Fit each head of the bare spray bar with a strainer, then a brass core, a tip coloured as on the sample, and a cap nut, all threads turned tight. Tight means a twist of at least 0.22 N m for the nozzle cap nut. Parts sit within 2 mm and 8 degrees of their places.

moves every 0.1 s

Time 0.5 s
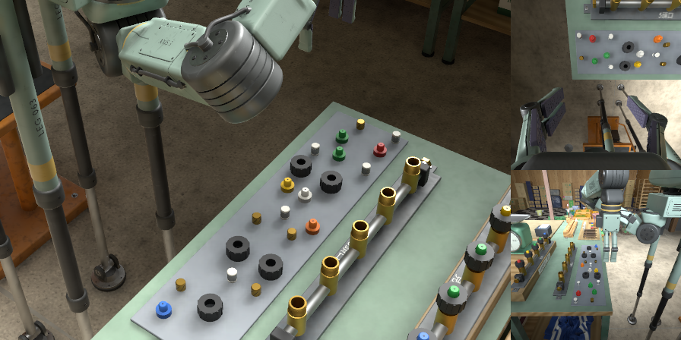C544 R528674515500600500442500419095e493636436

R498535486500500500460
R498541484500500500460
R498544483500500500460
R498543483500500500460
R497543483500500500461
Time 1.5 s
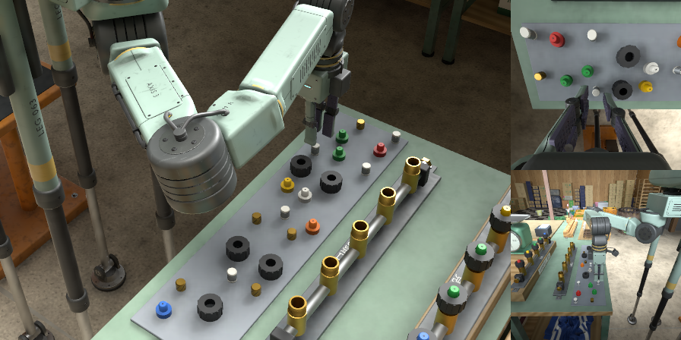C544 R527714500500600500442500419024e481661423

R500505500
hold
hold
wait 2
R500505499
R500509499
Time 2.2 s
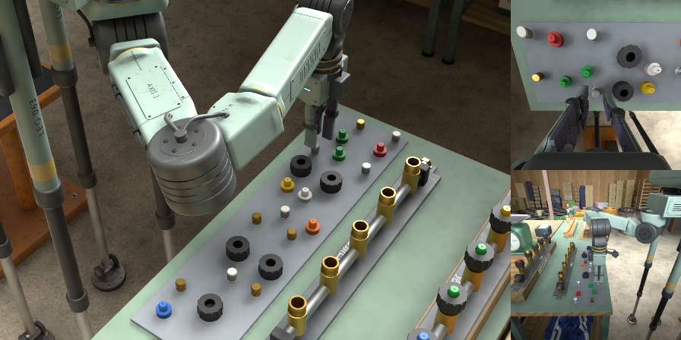C544 R527716500500600500442500419024e480662423

R500510500
R500508500
R500506500
R500503500500500500485
hold
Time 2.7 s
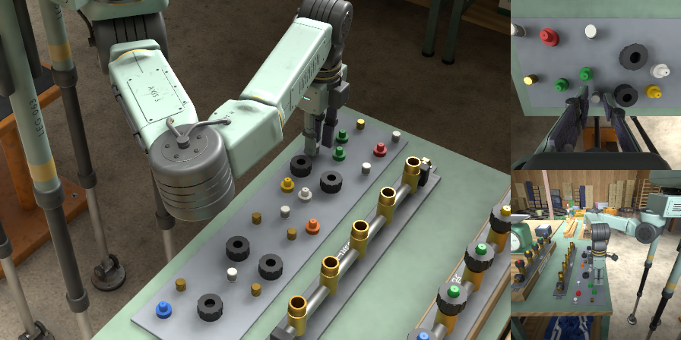C544 R527720500500600500442500419022e480664423

hold
hold
hold
hold
R500498500500500500496
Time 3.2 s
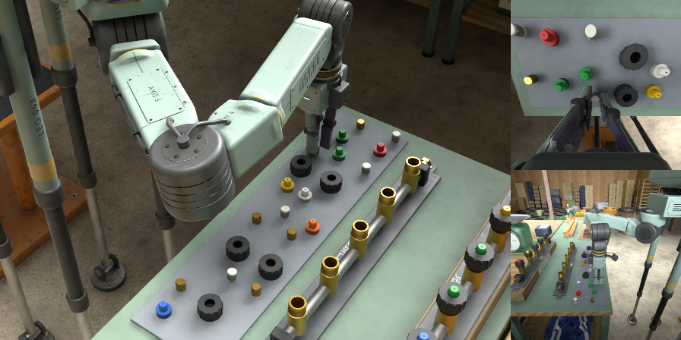C544 R527719500500600500442500419013e480664423

R501492499500500500504
R503486497
R511481492
R521477486
R530476479
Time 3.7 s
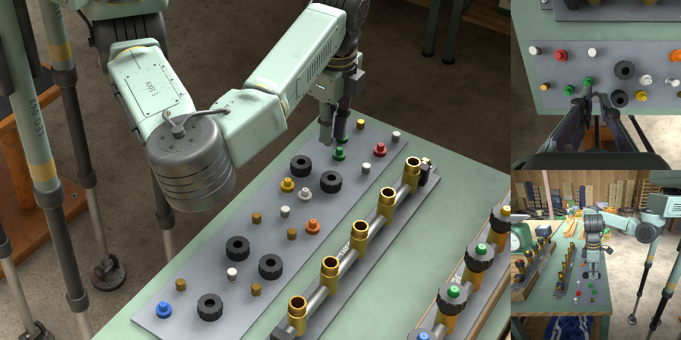C544 R533710496499600500442500419012e480660423

R536478475
R539480472
R539481472e505480505
R540482472e506474507
R539483473e509483507
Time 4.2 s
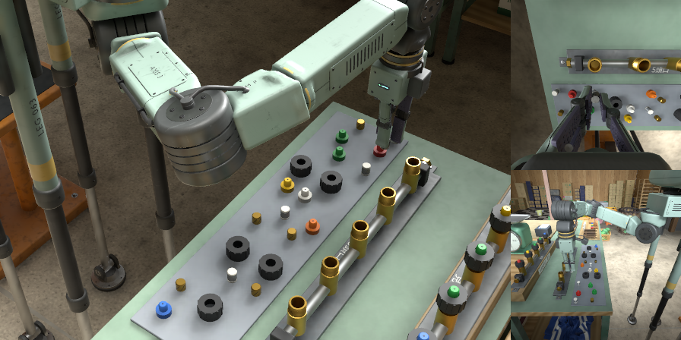C544 R555699480499600501441500419012e484652426

R532491478
R523499484
R513504491
R504505497
R501503500
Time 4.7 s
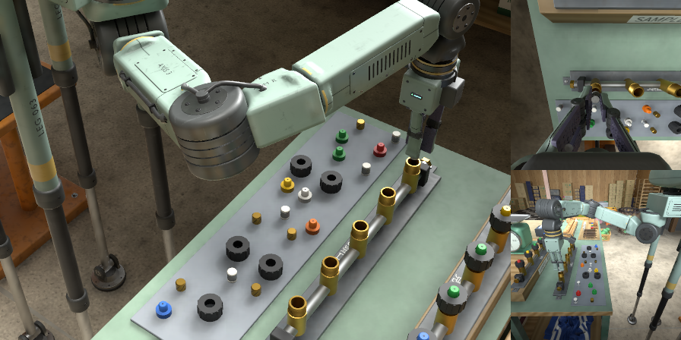C544 R564698474500600500442500419012e488651428

hold
hold
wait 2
R500505500
R500510500
R500511500
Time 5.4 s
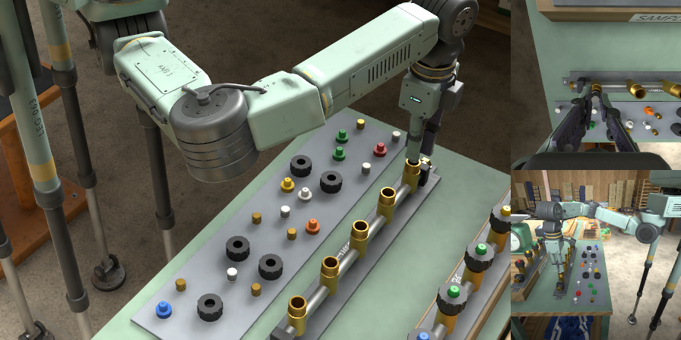C544 R564701474500600500442500419012e488653428

R500510500
R500508500
R500505500500500500511
hold
hold
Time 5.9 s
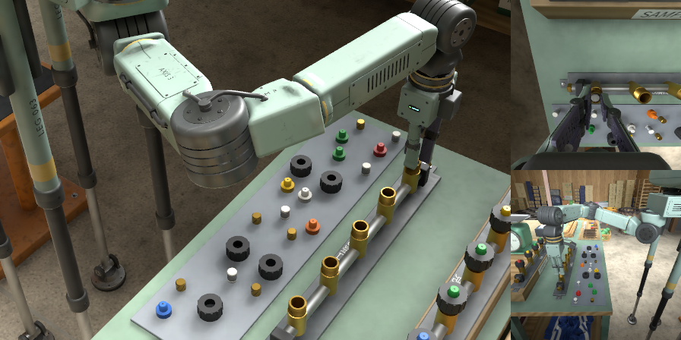C544 R564704474500600500441500419017e488654427

hold
R500499501
R499494503
R499489507
R500492519
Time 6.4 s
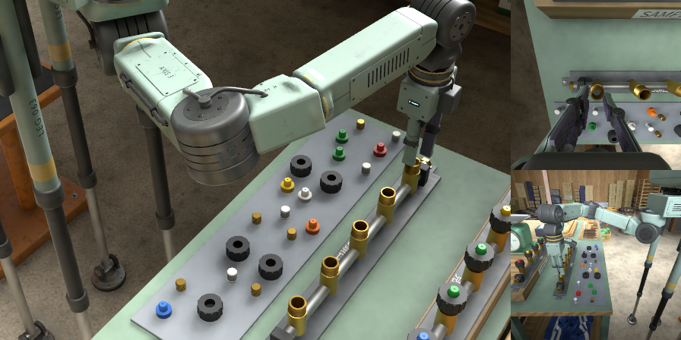C544 R564702476500600500441500419024e488653428

R500499532
R500506542
R500511547
R500516547
R500520544
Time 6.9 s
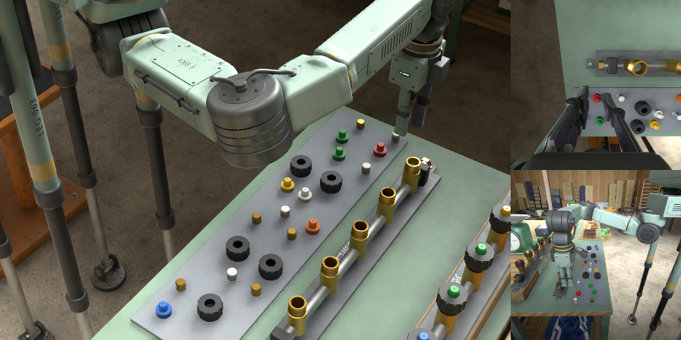C544 R563705498500600500442499419024e500652435

R499522532
R499521519
R500515508
R500508502
R500503500
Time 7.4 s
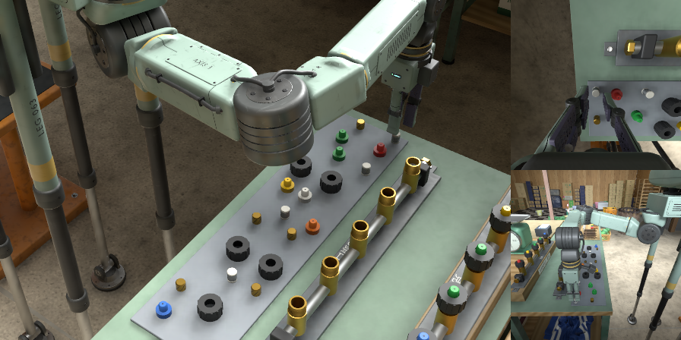C544 R563715508500600500442500419024e506656438

hold
hold
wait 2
R500505499
R500509499
R500510500
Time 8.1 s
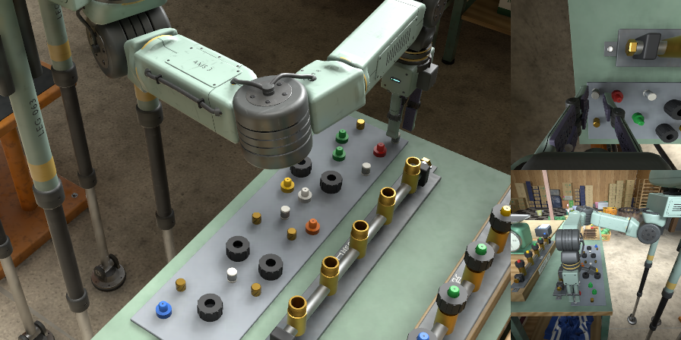C544 R563717508500600500442500419024e506657438

R500509500
R500506500
R500503500500500500486
hold
R500499500
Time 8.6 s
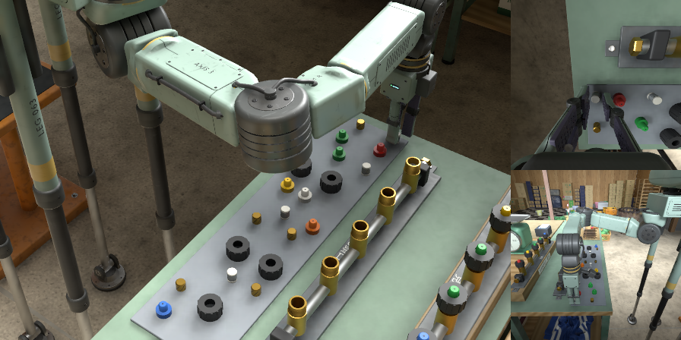C544 R563720508500600500441500419018e506658438

hold
hold
R500500500500500500495
R500499500
R500493499
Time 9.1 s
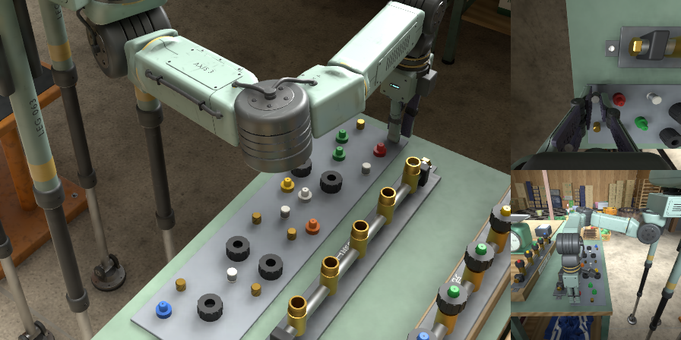C544 R563719508500600500441500419012e506658438

R500486498
R498478491
R495474482
R492474470500500500500
R491478461
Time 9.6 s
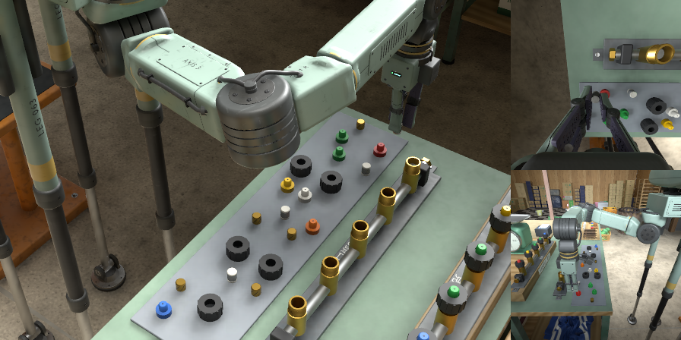C544 R561708500500600500442500419012e499653434

R489482455
R489486454
R489487455
R488488453
R489489454
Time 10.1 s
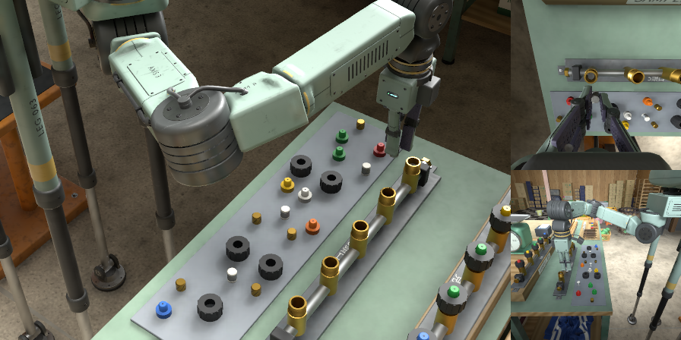C544 R555699475500600500442500419012e481652425

R489490455
R491496464
R494503474e484496497
R497506486e490491500
R499505496e494491501
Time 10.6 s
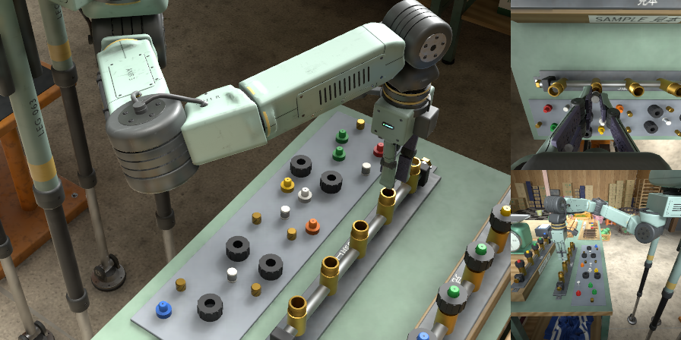C544 R551698457500600500442500419012e469651422

R500503500e498495501
hold
hold
hold
hold
R500505500
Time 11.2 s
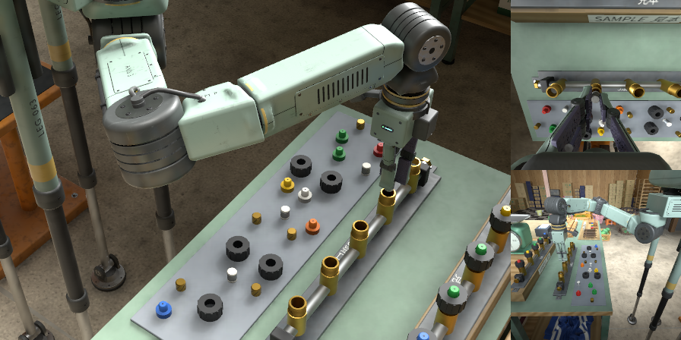C544 R551699457500600500442500419012e469649422

R500509500
R500511500
R500510500
R500507500
R500504500500500500511
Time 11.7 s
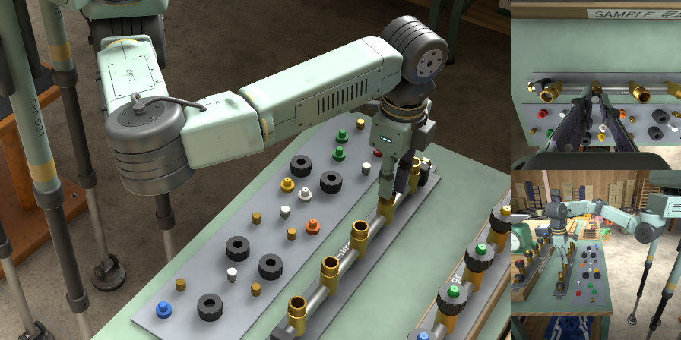C544 R551704457500600500442500419012e469652422

hold
hold
hold
R500499500
R500494502
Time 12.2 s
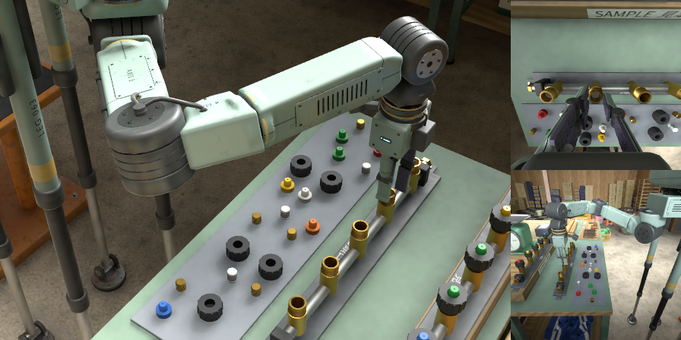C544 R551704457500600500442500419023e469652421

R499489506
R498492517
R497498529
R496505539
R495511544
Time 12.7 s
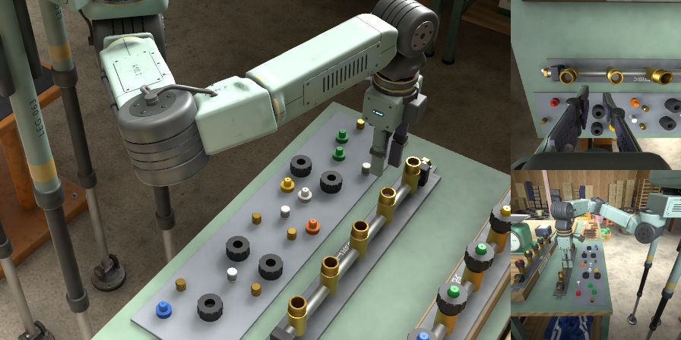C544 R550703471500600500442500419023e473649423

R495517543
R495521540
R497522529
R498520515
R499514507
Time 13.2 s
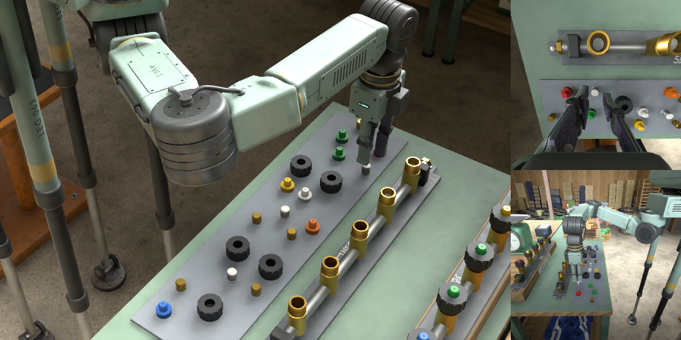C544 R547714487500600500442499419023e482652425

R500508502
hold
R500501499
hold
hold
hold
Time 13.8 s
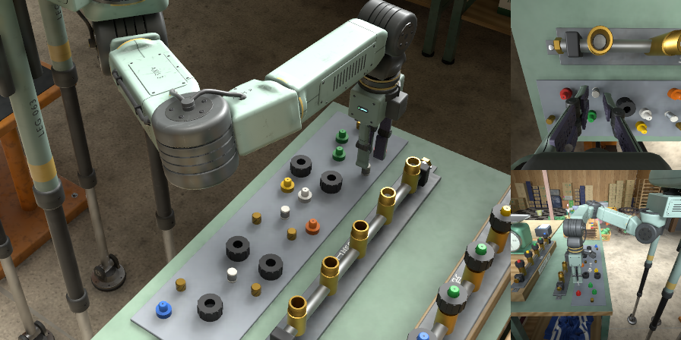C544 R548715487500600500442500419023e482653425

R500505499
R500509499
R500510499
R500509500
R500506500
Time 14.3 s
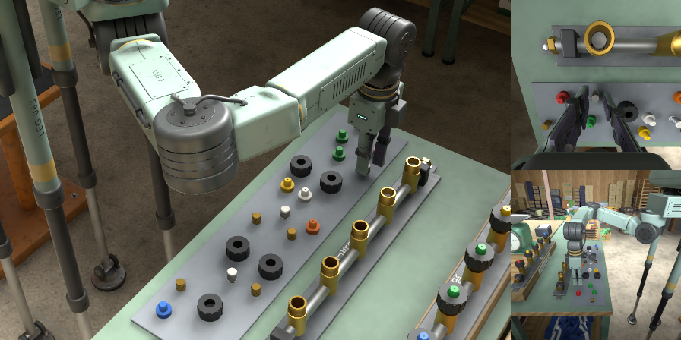C544 R548719487500600500442500419023e482655425

R500503500500500500486
hold
hold
hold
R500499500500500500495
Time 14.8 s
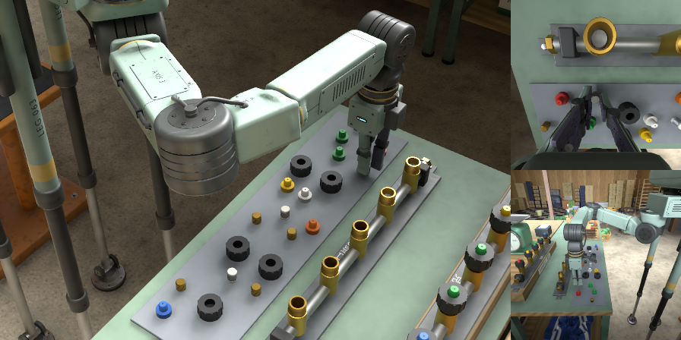C544 R548720487500600500442500419013e482655425

hold
R500499500
R500494500
R500487498
R498479492
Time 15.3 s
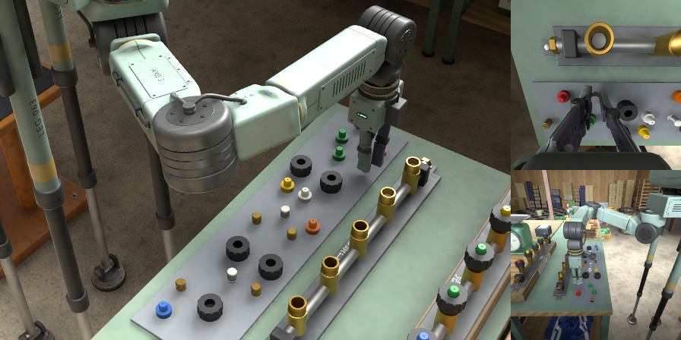C544 R548717487500600500442500419012e482654425

R497474484
R495475474
R493477464500500500500
R492482459
R491485457
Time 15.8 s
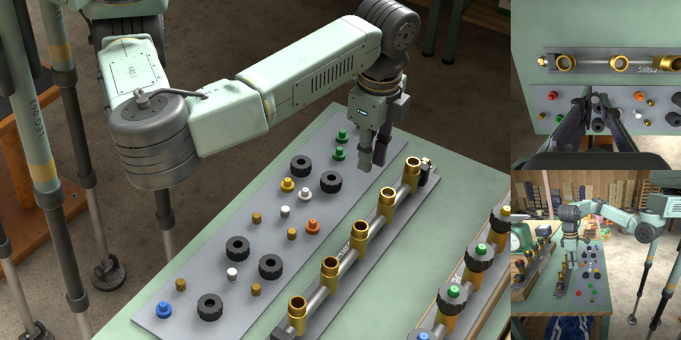C544 R545704471500600501442501419012e468650422

R492487457
R492487456
R492489456
R492490457
R493496465
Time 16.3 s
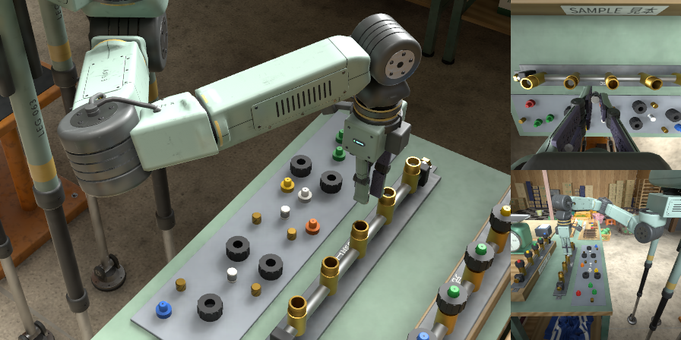C544 R540697447500600501442501419012e455651420

R495502475
R498506488
R499506496
hold
hold
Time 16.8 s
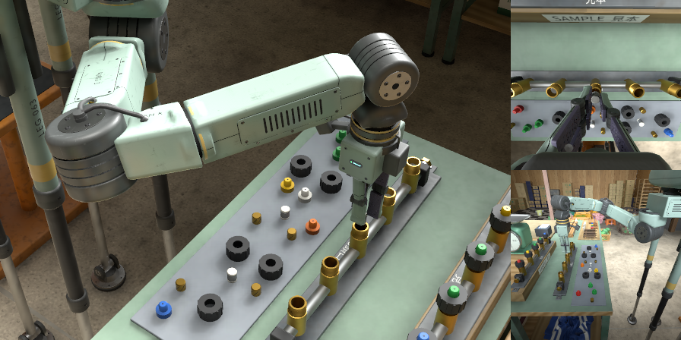C544 R539699440500600500442500419012e452652419

hold
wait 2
R501505500
R501509500
R500511500
R500510500
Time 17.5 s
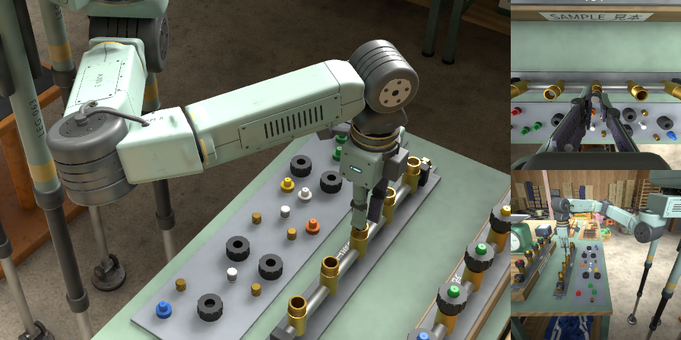C544 R539702440500600500442500419012e452654419

R500507500
R500504500500500500511
hold
hold
hold
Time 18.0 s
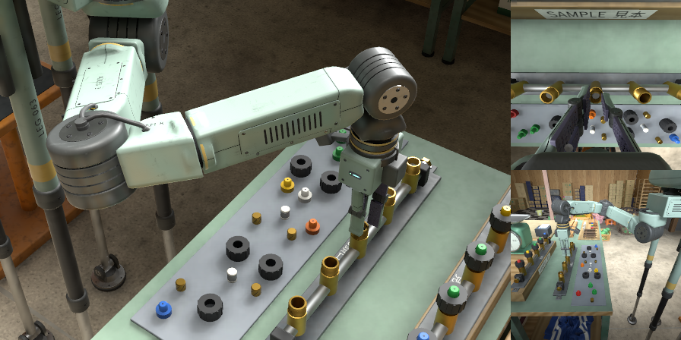C544 R539704440500600500442500419022e452655419

hold
hold
R500499500
R498494502
R494489505
R484492513
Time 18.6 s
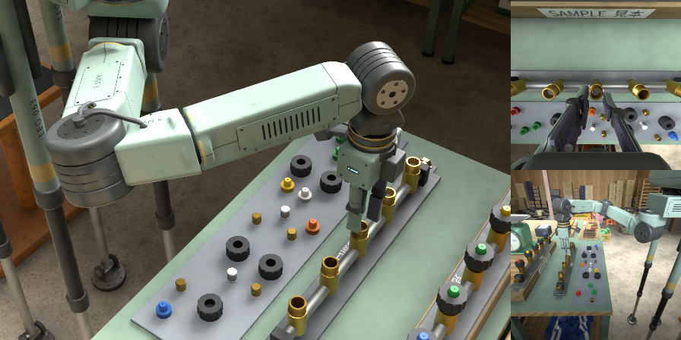C544 R538702441500600500442500419023e451654419

R475498521
R468505527
R463511531
R462516532
R465520530
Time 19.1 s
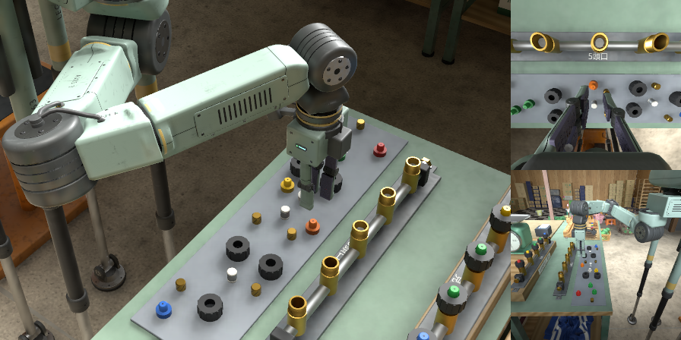C544 R520705455500600499442500419024e437655420

R475522522
R484521514
R493515506
R498509502
R500504500
